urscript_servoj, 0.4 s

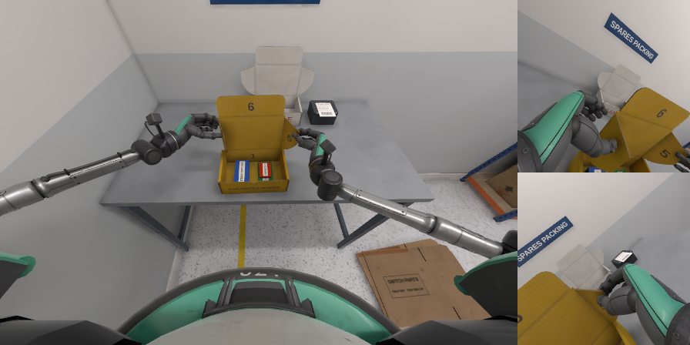R joints 29 51 -63 115 141 53 -7, 534 -126 1034, 74 64 -22, 67 -74 8, 0, tips 15 42 124, 21 54 125, 8 53 125, -13 53 122, -27 51 109. L joints 49 62 -72 98 71 6 69, 560 142 1043, 26 -91 -32, -97 -24 -11, 49, tips 15 -11 124, 21 -75 125, 4 -75 125, -12 -75 121, -27 -77 110. Torso joints 367. Base. Head 0 52. Camera 87 0 1417, 60 0 -80, 0 -100 0
servoj([0.5075, 0.8986, -1.0926, 2.0006, 2.4547, 0.9184, -0.1192]) # right
rq_move(255) # right
set_thumb([0.015, 0.042, 0.124]) # right
set_index([0.021, 0.054, 0.125]) # right
set_middle([0.008, 0.053, 0.125]) # right
set_ring([-0.013, 0.053, 0.122]) # right
set_little([-0.027, 0.051, 0.109]) # right
servoj([0.8542, 1.0753, -1.2607, 1.7168, 1.2474, 0.1018, 1.2124]) # left
rq_move(126) # left
set_thumb([0.015, -0.011, 0.124]) # left
set_index([0.021, -0.075, 0.125]) # left
set_middle([0.004, -0.075, 0.125]) # left
set_ring([-0.012, -0.075, 0.121]) # left
set_little([-0.027, -0.077, 0.110]) # left
set_torso([0.367])
set_base([0.000, 0.000, 0.0000])
set_head([-0.0006, 0.8990])

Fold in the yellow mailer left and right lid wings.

servoj([0.5073, 0.8987, -1.0922, 1.9991, 2.4520, 0.9155, -0.1157]) # right
rq_move(254) # right
set_thumb([0.020, 0.081, 0.100]) # right
set_index([0.019, 0.028, 0.110]) # right
set_middle([0.005, 0.042, 0.120]) # right
set_ring([-0.012, 0.049, 0.121]) # right
servoj([1.3285, 1.0216, -1.8131, 1.6014, 0.8884, 0.2803, 1.7264]) # left
rq_move(143) # left
set_thumb([0.017, -0.017, 0.125]) # left
set_index([0.021, -0.074, 0.125]) # left
set_head([-0.0024, 0.8988])
